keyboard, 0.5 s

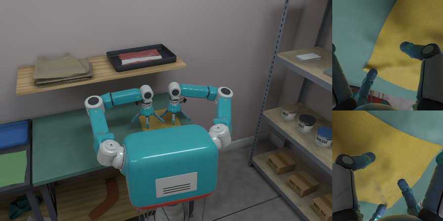R 50 995 1403, -1 100 0, -7 0 -100, 54, tips 0 -34 123, 96 0 108, 0 34 123, -93 0 111. L -106 991 1362, 0 100 1, -3 -1 100, 55, tips 0 34 123, 96 0 108, 0 -35 123, -95 0 110. Base. Camera 1858, 0 55 83, 100 0 0

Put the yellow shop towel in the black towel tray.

R> d10 w8 q8 L> d14 w2 q2
